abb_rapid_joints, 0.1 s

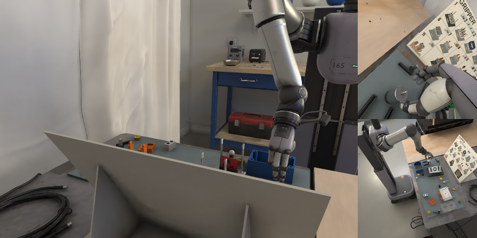R joints 122 19 16 119 29 39 -39, 473 -130 824, 0 0 -100, 99 -10 0, 44, tips 12 11 105, 20 67 106, 6 68 105, -8 34 55. Torso joints 775. Base. Camera 1098 -103 1146, -85 -43 -31, -45 89 0
MoveAbsJ [121.6,19.0,16.4,119.0,28.8,39.4,-39.0], vmax, fine, tool0;
g_MoveTo 44.4;
Set_thumb [12.5,10.8,104.6];
Set_index [20.1,67.3,105.7];
Set_middle [5.8,68.2,105.2];
Set_ring [-8.4,34.1,55.1];
Set_torso [775.4];
Set_base [0.0,0.0,0.0];

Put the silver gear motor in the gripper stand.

MoveAbsJ [119.5,18.7,16.6,117.9,27.7,40.1,-38.6], vmax, fine, tool0;
g_MoveTo 44.0;
Set_thumb [12.6,11.1,104.6];
Set_index [20.1,67.4,105.6];
Set_middle [5.7,68.3,105.2];
Set_ring [-8.3,33.8,54.5];
Set_base [0.0,-0.3,0.0];
